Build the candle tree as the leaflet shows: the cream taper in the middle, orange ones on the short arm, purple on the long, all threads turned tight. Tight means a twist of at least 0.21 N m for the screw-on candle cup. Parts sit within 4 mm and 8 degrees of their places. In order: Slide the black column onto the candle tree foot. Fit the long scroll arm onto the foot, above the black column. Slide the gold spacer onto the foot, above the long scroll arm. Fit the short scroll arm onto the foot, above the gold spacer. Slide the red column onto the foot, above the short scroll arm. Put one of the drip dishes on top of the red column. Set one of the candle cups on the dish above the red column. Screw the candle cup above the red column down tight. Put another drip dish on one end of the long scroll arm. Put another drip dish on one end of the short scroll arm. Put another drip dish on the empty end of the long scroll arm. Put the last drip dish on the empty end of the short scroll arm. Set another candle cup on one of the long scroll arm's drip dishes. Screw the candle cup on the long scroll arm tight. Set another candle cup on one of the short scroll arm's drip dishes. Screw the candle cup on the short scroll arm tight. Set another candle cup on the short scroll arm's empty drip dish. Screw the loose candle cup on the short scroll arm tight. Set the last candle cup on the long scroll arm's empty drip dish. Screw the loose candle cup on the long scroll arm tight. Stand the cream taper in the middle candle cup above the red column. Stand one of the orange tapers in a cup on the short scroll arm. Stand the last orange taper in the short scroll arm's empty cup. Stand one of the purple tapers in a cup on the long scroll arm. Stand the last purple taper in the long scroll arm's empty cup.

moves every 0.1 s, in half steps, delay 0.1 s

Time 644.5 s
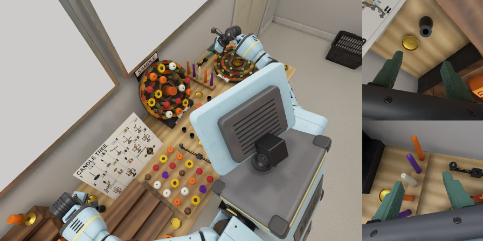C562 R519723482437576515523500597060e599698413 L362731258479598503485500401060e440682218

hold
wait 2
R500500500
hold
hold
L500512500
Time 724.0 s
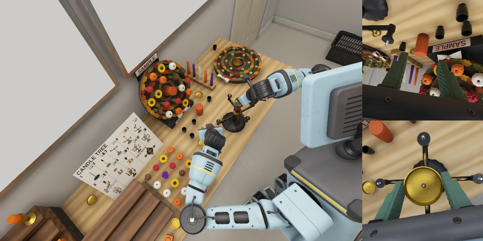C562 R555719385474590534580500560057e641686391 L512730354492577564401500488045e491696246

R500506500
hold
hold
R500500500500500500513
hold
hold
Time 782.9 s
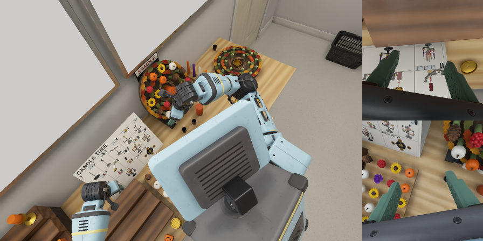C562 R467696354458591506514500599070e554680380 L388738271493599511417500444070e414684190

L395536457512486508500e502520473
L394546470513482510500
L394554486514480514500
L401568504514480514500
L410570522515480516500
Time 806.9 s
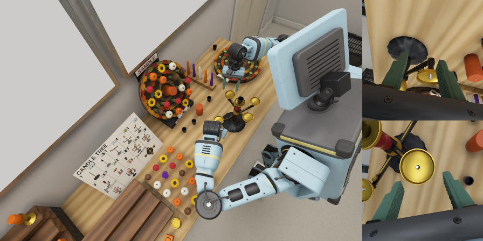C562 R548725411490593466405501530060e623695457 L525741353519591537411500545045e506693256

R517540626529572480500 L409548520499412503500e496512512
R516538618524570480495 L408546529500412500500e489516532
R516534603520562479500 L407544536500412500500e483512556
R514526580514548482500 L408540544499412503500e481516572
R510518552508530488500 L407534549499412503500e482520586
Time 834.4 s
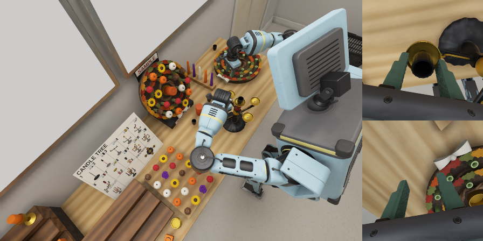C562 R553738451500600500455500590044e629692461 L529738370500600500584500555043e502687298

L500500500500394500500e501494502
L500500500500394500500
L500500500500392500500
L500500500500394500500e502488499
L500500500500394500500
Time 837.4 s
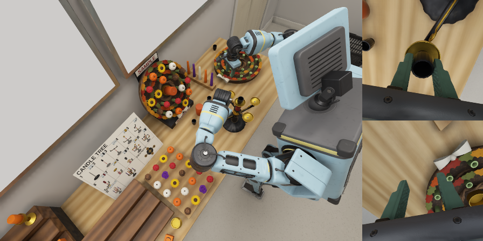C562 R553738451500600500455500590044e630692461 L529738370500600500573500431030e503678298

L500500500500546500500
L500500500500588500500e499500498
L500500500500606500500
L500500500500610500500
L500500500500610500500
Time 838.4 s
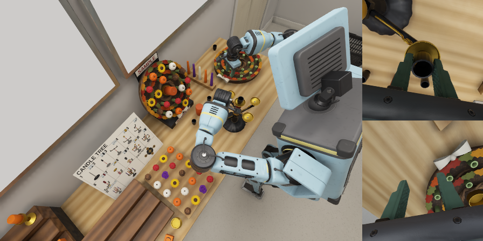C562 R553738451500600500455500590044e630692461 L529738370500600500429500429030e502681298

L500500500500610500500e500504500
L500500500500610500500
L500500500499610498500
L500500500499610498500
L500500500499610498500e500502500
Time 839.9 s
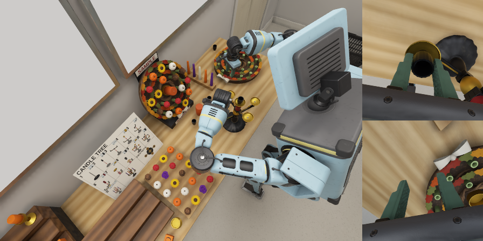C562 R553738451500600500455500590044e630692461 L529738370501600500570500571030e502688298

L500500500500604500500
L500500500500472500500
hold
hold
hold
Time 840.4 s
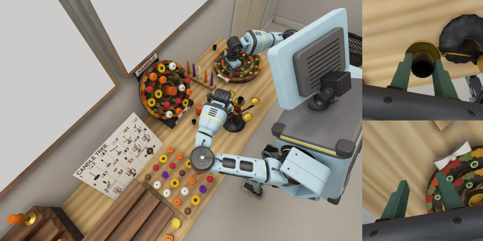C562 R553738451500600500455500590044e630692461 L529738370500600500589500545031e502688298

hold
L500500500500500500515
hold
hold
hold
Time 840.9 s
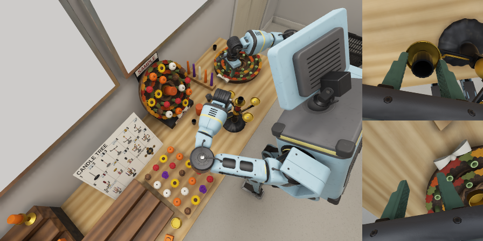C562 R553738451500600500455500590044e630692461 L529738370500600500588500548045e502688298

L500496500
L500482500
L500468504500498500500
L496466517500496500500e504474511
L490472530500494500500e507476523
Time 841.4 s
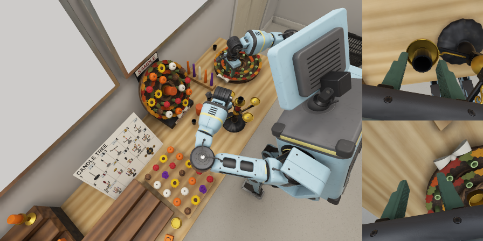C562 R553738451500600500455500590044e630692461 L529733371500600500587500549045e502686298

L485488544500490500500
L477508552500488500500
L456530547500484500500
L439552537500478500500
L427568522501476502500
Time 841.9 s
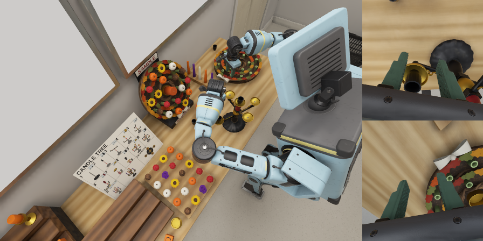C562 R553738451500600500455500590044e630692461 L521735383501600500581500559045e504685307

L421576512501478502500
L419578506501478502500
L423576502501480502500
L435566499500482500500
L448552499500486500500
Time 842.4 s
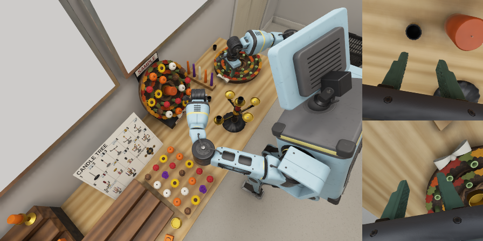C562 R553738451500600500455500590044e630692461 L500755385500600500567500574045e504695308

L466534500501490502500
L481520501
L491508499
L497502499
hold
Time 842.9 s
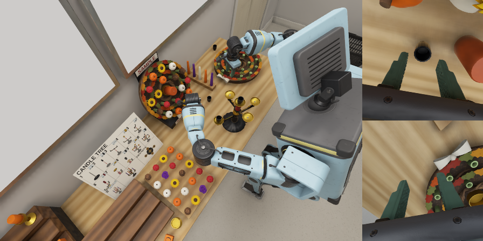C562 R553738451500600500455500590044e630692461 L493762385500600500562500578045e505699309

hold
L501512502500498500500
L501526502
L500540500
L500544500502500499500
L500538500
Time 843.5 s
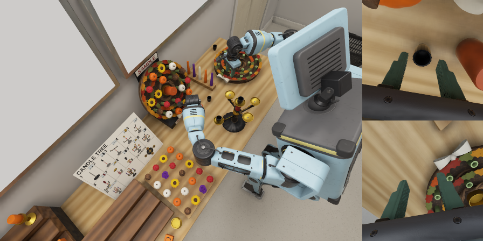C562 R553738451500600500455500590044e630692461 L493767386500600500562500579045e505702310

L500524500
L500512500
hold
hold
L500498500500500500460
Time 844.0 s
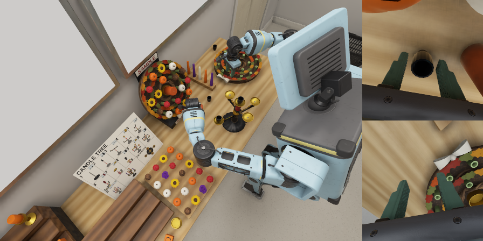C562 R553738451500600500455500590044e630692461 L493773386500600500561499579045e506705310

L500498500500500500460
L500500500500500500460
hold
hold
hold
L502482499
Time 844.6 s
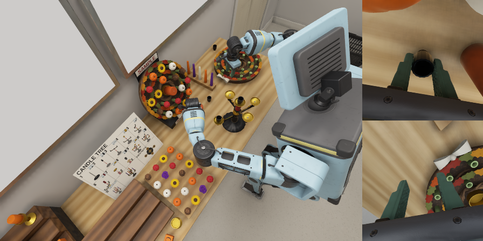C562 R553738451500600500455500590044e630692461 L493773386500600500562499579030e506705310

L502462499500494500500
L507446497500474500500
L512438491500452500500
L516426487500432500500e490458480
L521416483500418500500
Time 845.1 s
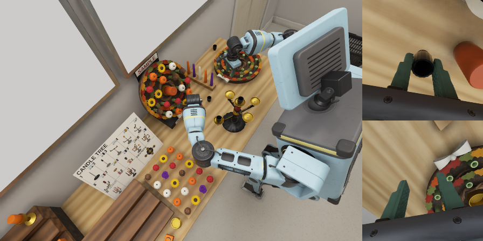C562 R553738451500600500455500590044e630692461 L496758384500600501532499595030e504697307

L523414482498412501500
L524414484500412500500
L523414482500412500500
L523414482500410500500
L523414482500410500500e501452487
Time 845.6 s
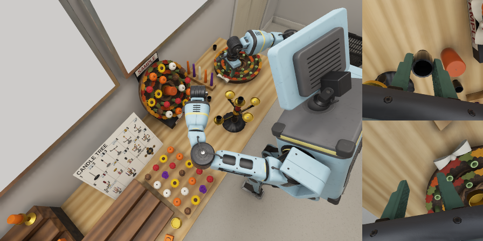C562 R553738451500600500455500590044e630692461 L502737379499600501458499591030e503688302

L521416483500412500500e503450492
L520424486500422500500e505458490
L519436488500434500500
L512454493500452500500
L507476495499472498500
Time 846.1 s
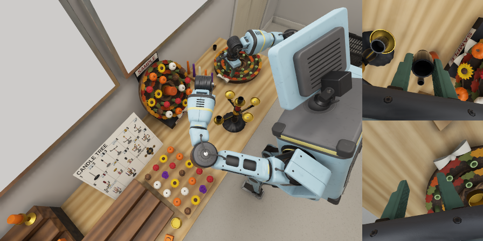C562 R553738451500600500455500590044e630692461 L507716375499600500408499540030e503676299

L504488499500486500500
L500496500500496500500
hold
hold
hold
B499498503
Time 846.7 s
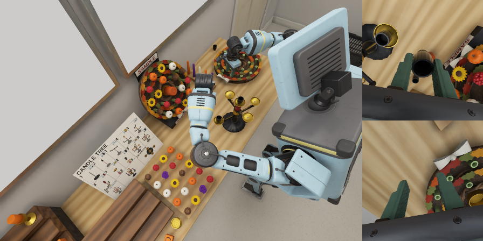C562 R553738451500600500455500590044e630692461 L508714375500600500405500532030e504675299

B498494508
L502500499 B496490514
B495486519
B494482524
B492478529
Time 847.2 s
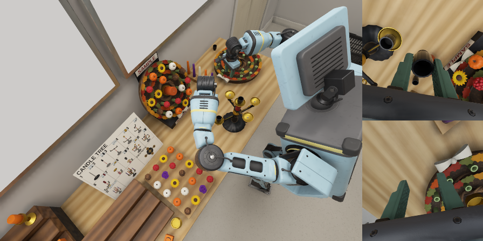C562 R552738449500600500451500587044e628692463 L510714371500600500404499527030e509675296

B491474534
B491471537
B490469540
B489467544
B488465547
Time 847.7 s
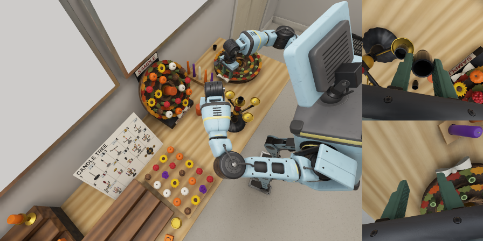C562 R548738446500600500439500580044e622692469 L518714363500600500401499513030e526675289

B488464549
B488463549
B488462550
B488462551
B488462550
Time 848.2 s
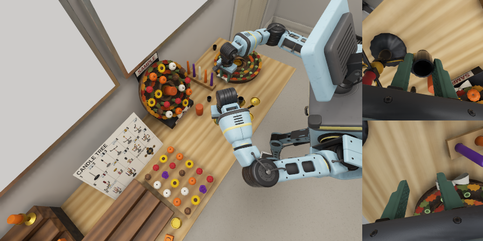C562 R544738440500600500425500567044e613692477 L531714353499600500400499494030e552675281

B488463548
B488465547
B489467544
B490470541
B491472538
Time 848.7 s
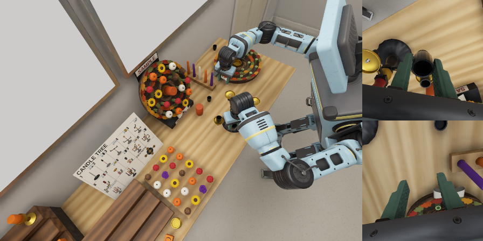C562 R542738434500600500415500552044e602692483 L544714346499600500403499476030e578675279

B491475534
B492478529
B494482524
B495486519
B496490514
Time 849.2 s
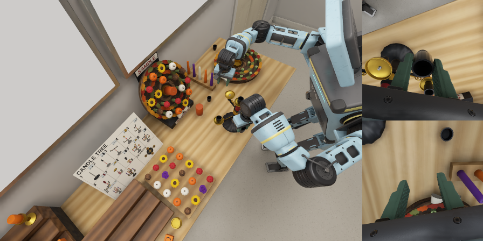C562 R541738430500600500409500542044e594692485 L553714343499600500406499465030e596675280

B498494508
hold
hold
hold
hold
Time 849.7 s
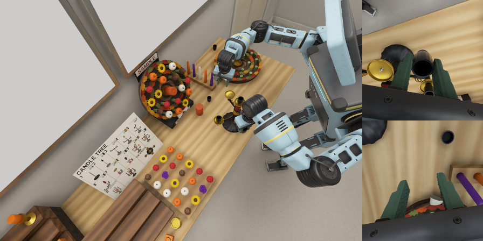C562 R540738429500600500408500540044e592692486 L554714342500600500407500463030e600675281

hold
L502500506500488500500
L504500511500472500500
L509500522500448500500
L512498532500430500500
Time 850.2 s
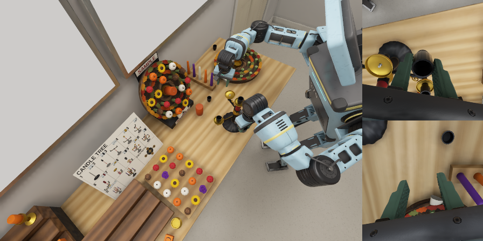C562 R540738429500600500408500540044e592692486 L555714344500600500414500449030e600675282

L514498535500420500500
L514500535500416500500
L514500535500414500500e495480521
L514498535500414500500
L515498537500416500500
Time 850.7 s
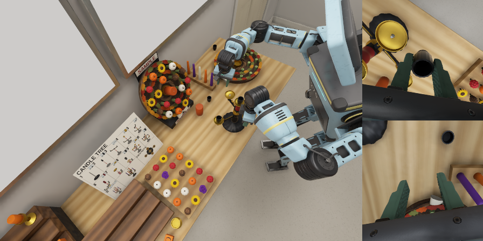C562 R540738429500600500408500540044e592692486 L559714353500600500474500403030e598671287

L515502537500416500500
L514500535500414500500
L514498535500414500500
L514498535500414500500
L514500535500416500500e499476526
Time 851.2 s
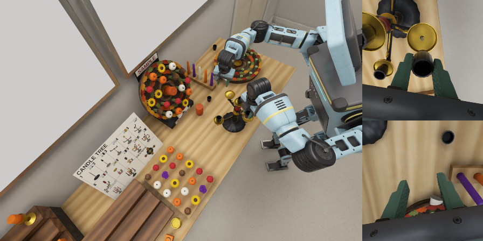C562 R540738429500600500408500540044e592692486 L563714363500600500552500415030e596667293

L512500532500426500500e501478523
L510498526500438500500
L507498519500456500500
L504500511500474500500
L501500504500488500500
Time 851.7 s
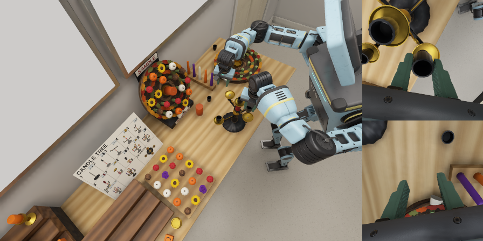C562 R540738429500600500408500540044e592692486 L566714371500600500590500457030e596663299

hold
hold
L500506494500498500500
L502516489
L502524482
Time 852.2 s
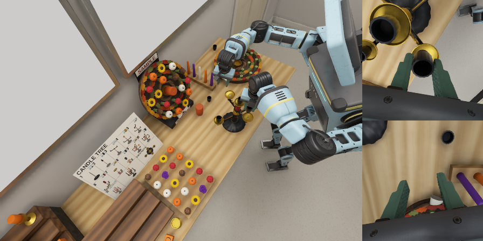C562 R540738429500600500408500540044e592692486 L566715370500600500592500461030e596663299

L502528478501500502500
L502524482
L502514489
hold
L499502498
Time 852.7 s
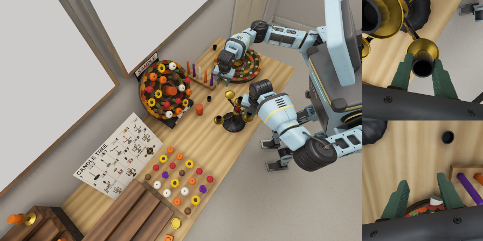C562 R540738429500600500408500540044e592692486 L566720366500600501592501461030e596666294

hold
L500500500
hold
L500500500
L500502500
L500506500
L500506500
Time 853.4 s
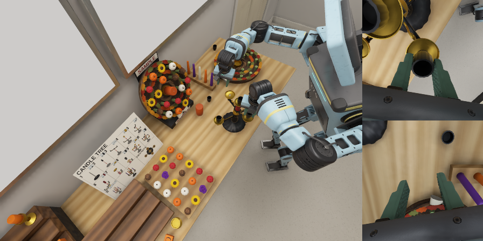C562 R540738429500600500408500540044e592692486 L566721366500600500592501461030e596666294

L500506500
L500508500
L500508500
L500506500
L500504500
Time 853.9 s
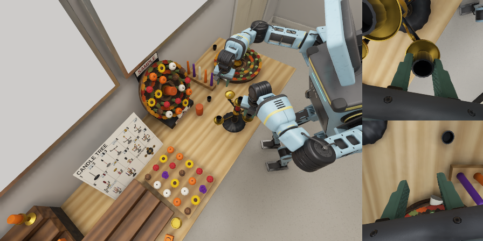C562 R540738429500600500408500540044e592692486 L566723366500600500592500461030e596667294

hold
hold
L500502500500544500500
L500502500500590500500
L500502500500606500500
L502502499500606500500e496510501
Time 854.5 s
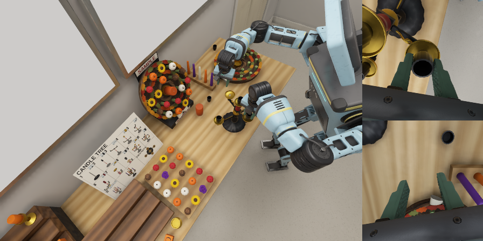C562 R540738429500600500408500540044e592692486 L566723366500600500567500426030e595669294

L502502499498606501500
L502502499498608501500
L502502499500606500500
L502502499499606498500
L502502499499606498500
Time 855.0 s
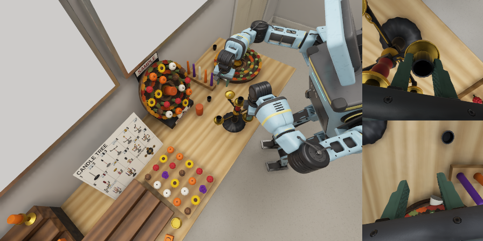C562 R540738429500600500408500540044e592692486 L566723366499600500473500404030e595673293

L502502499499608498500
L502502499500608500500e497508503
L502502499500606500500
L502502499497606499500
L500502500497606499500
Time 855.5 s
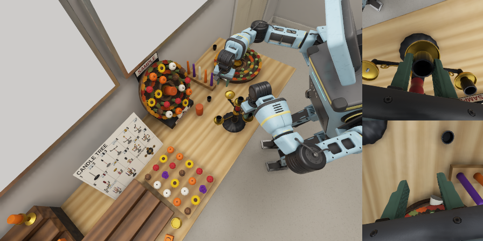C562 R540738429500600500408500540044e592692486 L566723366499600500404500472030e594676293

L500502500500606500500
L499502498500606500500
L499502498499606498500e498508501
L500502500499606498500
L500502500500606500500
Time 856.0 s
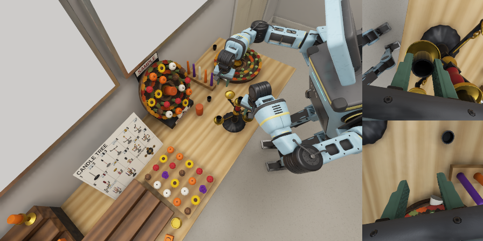C562 R540738429500600500408500540044e592692486 L566723366499600500433500574030e593680294

L500502500500606500500
L500502500499606498500
L500502500499606498500e499504503
L500502500500608500500
L500502500500608500500
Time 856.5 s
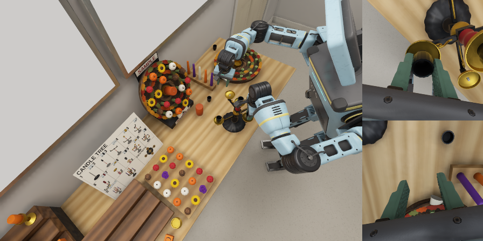C562 R540738429500600500408500540044e592692486 L566723366500600500517500598030e593682294

L500502500498606501500
L500502500498598501500
L500502500500560500500
L500502500500522500500
hold
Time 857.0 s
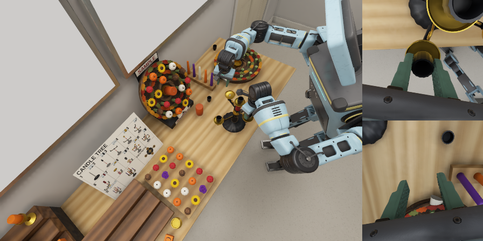C562 R540738429500600500408500540044e592692486 L566723366500600500581500558030e592684294

hold
L500502500498498501513
hold
hold
L500498500500500500500
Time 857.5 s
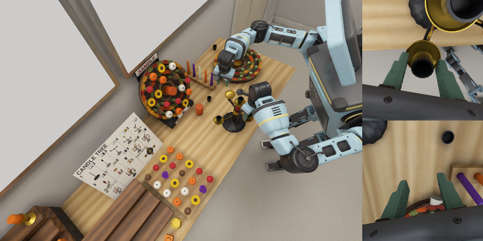C562 R540738429500600500408500540044e592692486 L566724366499600500582501558043e592684294

L500498500500492500500
L500500500500454500500
L500500500500416500500e502486499
L498500501500398500500
L500500500501394502500
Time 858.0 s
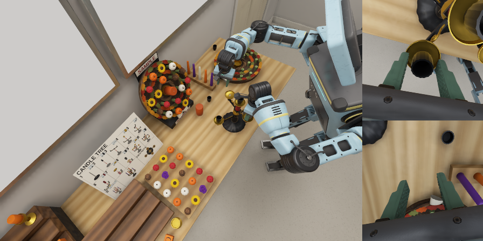C562 R540738429500600500408500540044e592692486 L566723366500600499550501587043e592683294

L500500500501394502500
L500498500500394500500
L500500500502394499500
L500502500501394502500e503486497
L500500500500394500500
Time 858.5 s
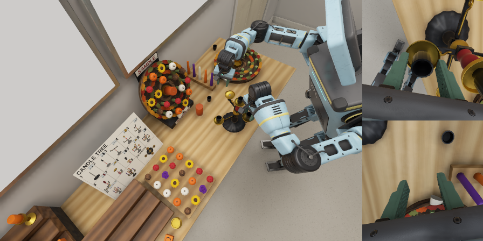C562 R540738429500600500408500540044e592692486 L566724366500600500453500588043e593681294

L500498500500394500500
L500500500500394500500
L500502500501394502500
L500500500501394502500
L500500500500394500500e503484501
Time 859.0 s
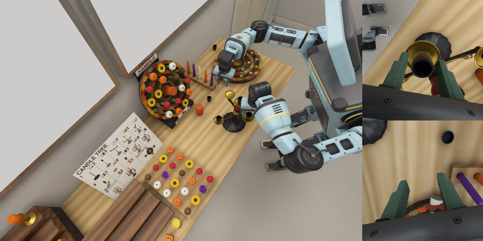C562 R540738429500600500408500540044e592692486 L566724366499600500400499507043e593679294

L500500500500394500500
L500500500501394502500
L500500500500396500500
L500498500500394500500
L500500500501394502500e504482499
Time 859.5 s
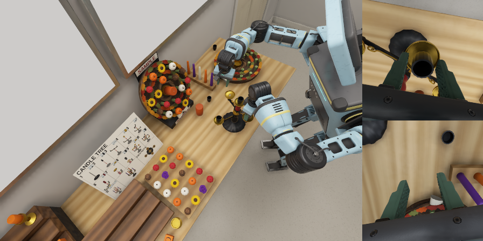C562 R540738429500600500408500540044e592692486 L566723366500600500441500420043e594675294

L500500500501394502500
L502500499500394500500
L502500499500402500500
L500500500500440500500
L498500501500480500500
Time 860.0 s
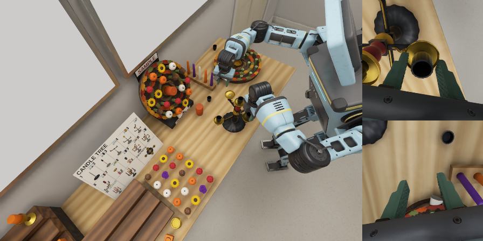C562 R540738429500600500408500540044e592692486 L566723365500600500533500405043e595671294

hold
L500500500500500500460
L500500500500500500460
L500500500500500500466
hold
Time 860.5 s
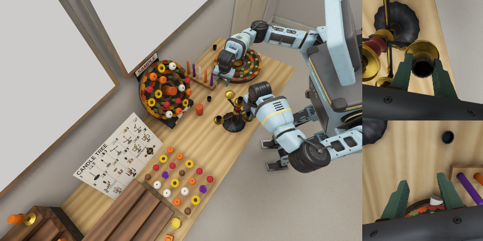C562 R540738429500600500408500540044e592692486 L566724366500600500534500406030e595671294

L500500500500508500500
L500500500500546500500
L500500500500586500500e499506498
L500500500500604500500
L500500500500608500500
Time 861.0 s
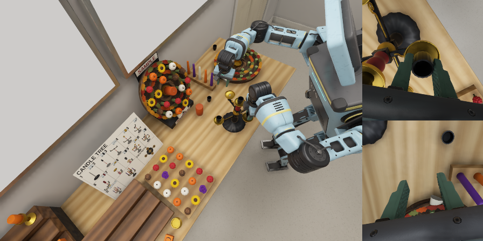C562 R540738429500600500408500540044e592692486 L566724366499600500491500400029e595672294

L500500500499608498500
L500500500499606498500
L500500500500608500500
L500500500500608500500e498508501
L500500500500606500500
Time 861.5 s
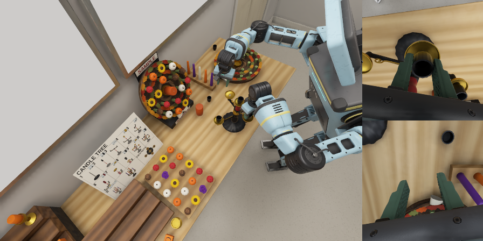C562 R540738429500600500408500540044e592692486 L566724366500600500410500457029e594677293

L500500500500606500500
L500500500500608500500
L500500500499608498500
L500500500497608499500e499502503
L500500500498608501500
